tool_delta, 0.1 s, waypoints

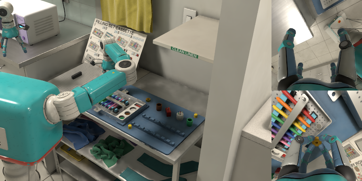R -144 953 1578, 0 100 1, 63 -1 77, 19, tips 0 -16 123, 17 0 123, 0 16 123, -16 0 123. L -650 779 1601, 0 100 0, 94 0 -35, 126, tips 0 73 123, 73 0 123, 0 -73 123, -73 0 123. Base. Camera 1789, 0 55 84, 100 0 0

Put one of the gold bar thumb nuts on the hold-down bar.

R523455500501500439485t500512494i483500491m500482491r516500491 L500500499500500500500 B499500500
